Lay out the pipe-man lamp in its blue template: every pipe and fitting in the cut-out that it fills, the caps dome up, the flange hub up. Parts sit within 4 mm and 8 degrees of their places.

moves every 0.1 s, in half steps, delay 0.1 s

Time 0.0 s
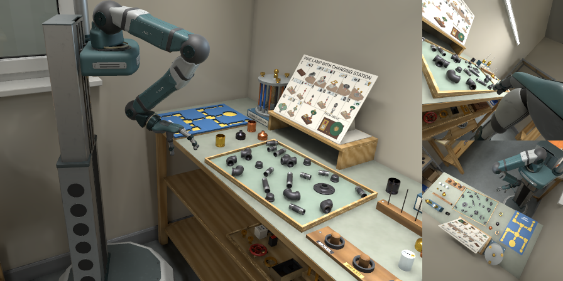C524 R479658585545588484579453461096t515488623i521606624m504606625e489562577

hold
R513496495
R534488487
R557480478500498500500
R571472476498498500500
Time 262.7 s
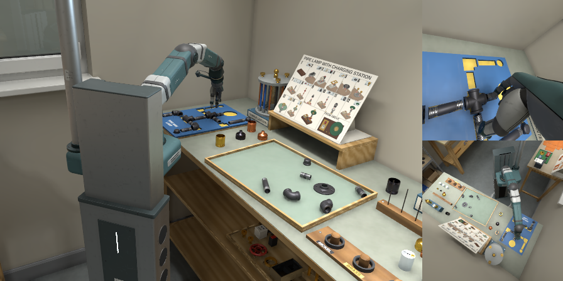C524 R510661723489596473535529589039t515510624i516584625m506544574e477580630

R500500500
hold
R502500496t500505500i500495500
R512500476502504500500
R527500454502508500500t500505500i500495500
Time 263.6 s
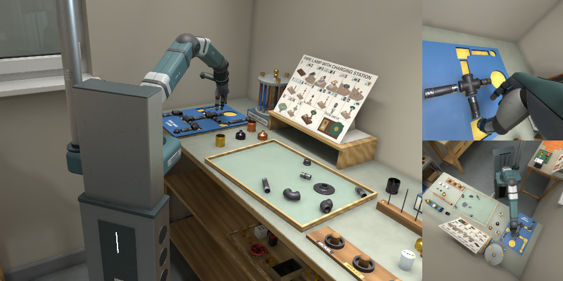C524 R517660710489596476541526587029t515516624i515576625m506544574e480567623

R558498403502516498500t501507499i501492499m500500498
R558498403504518498500t500502500i500497500m500500499
R558500403504518498500i500502500m500500501
R558500403502518498500
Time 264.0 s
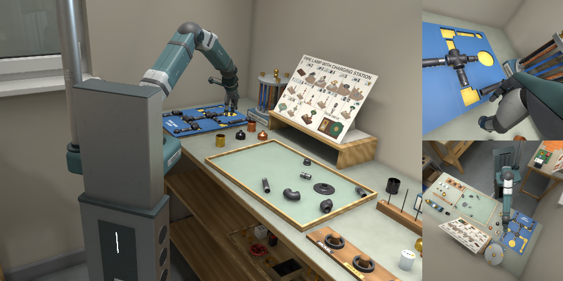C524 R529660690487597481552523582021t516521624i516571625m506544573e483556611

R558500403502518498500t500499500m500500501
R558500401502520496500
R558500401504520496500
R558498401502520496500
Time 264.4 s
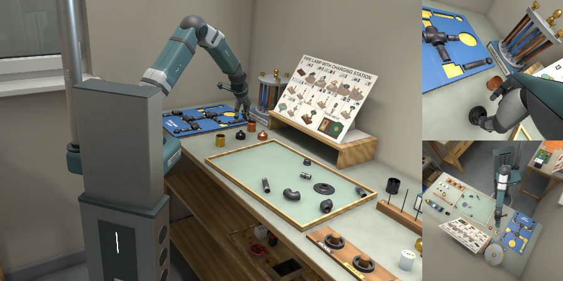C524 R540660670487598485564520574025t515519624i515575625m506543574e486549601

R560500401502522496500
R560500401502522496500
R558500401502522496500
R558500399502522496500
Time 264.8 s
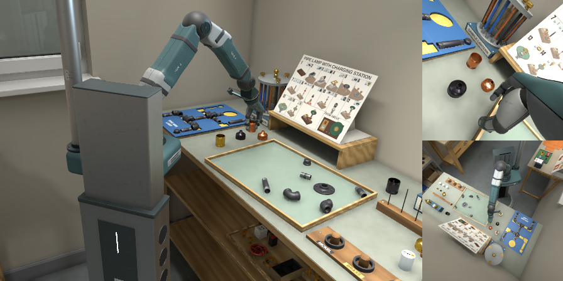C524 R552660650488599490575516564025t515519624i515575625m506543574e490545591

R558500399502522496500
R558500399502522496500
R558500399502524496500
R558498399502524496500
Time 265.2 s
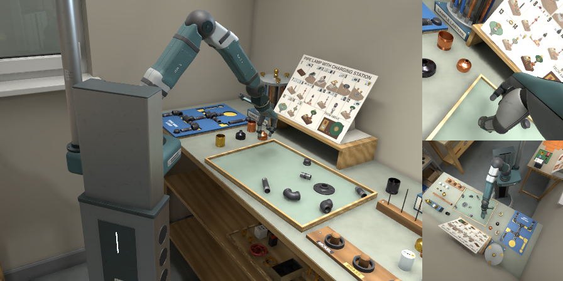C524 R564660630489599494585513551025t515519624i515575625m506543574e493543583

R558500399500522496500
R558500399500522496500
R558500399500522494500
R556500399502522494500
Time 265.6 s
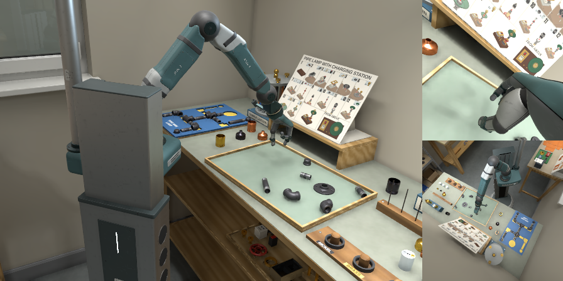C524 R576660610491599497593510536025t515519624i515575625m506543574e497543575

R556500399500522494500
R556500401500520496500
R556500399500520496500
R554500399500520494500
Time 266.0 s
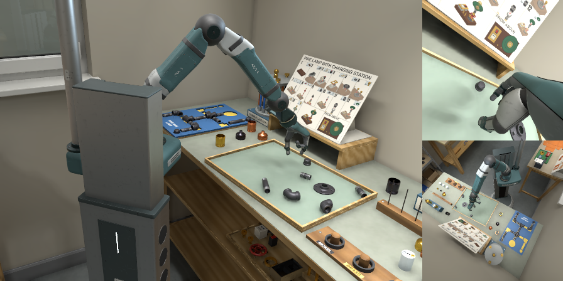C524 R588660590494600499598506520025t515519624i515575625m506543574e501545567

R552500403500520494500
R549500409500518494500
R545500417500516496500
R541500425500512496500
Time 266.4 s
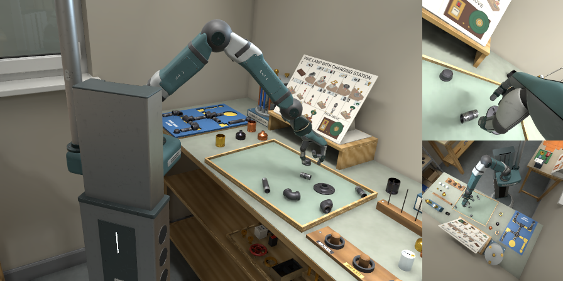C524 R599660570497600500600503506025t515519624i515575625m506543574e506548560

R535500435498510496500
R527500446500508496500
R516500468500506498500
R506498488
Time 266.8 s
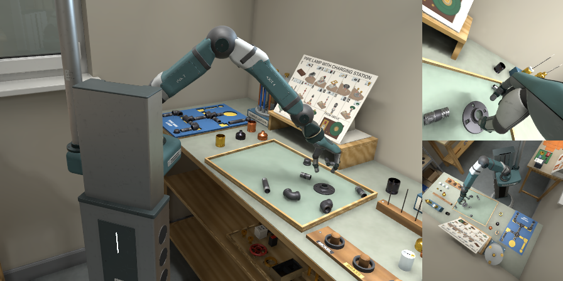C524 R607660556499600500600501498025t515519624i515575625m506543574e510552555

hold
R498500498
R498504498
R500524500
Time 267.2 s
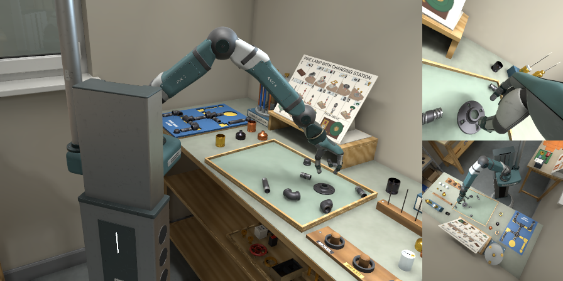C524 R608660555500600500600500497025t515519624i515575625m506543574e510552554

R502546502
R502554502
R502550500
R500540500
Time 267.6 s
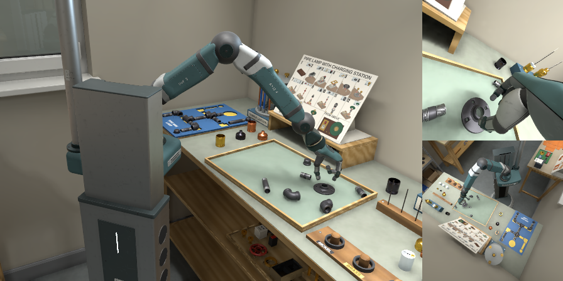C524 R608668555499600500600501497025t515519624i515575625m506543574e514556554

R500530500
R498518500
hold
hold
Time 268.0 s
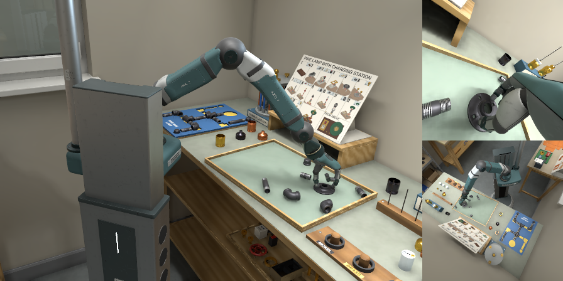C524 R608675555500600500600500497025t515519624i515575625m506543574e517560554

hold
Rt500504500i500496500
hold
Rt500504500i500496500
Rt500503500i500496500
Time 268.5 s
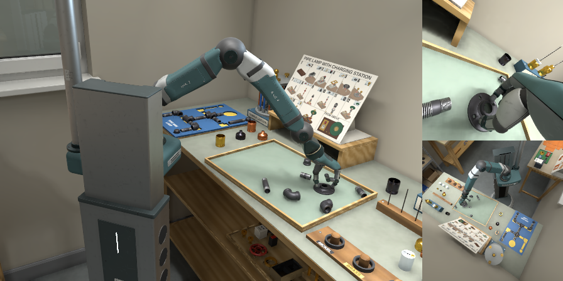C524 R608675555500600500600500497021t515522624i515573625m506543574e517560554

Rt500503500i500496500
Rt500498500i500496500
Ri500496500
Ri500496500
Ri500495500
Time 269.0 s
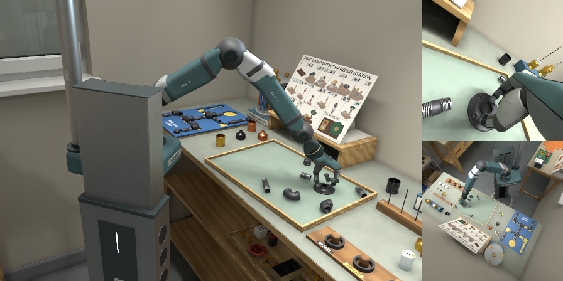C524 R608675555500600500600500497018t515522624i515568625m506543574e517560554

Ri500495500
Rt500504500i500496499
Rt501514497i502489496m500500497
Rt502522495i503481493
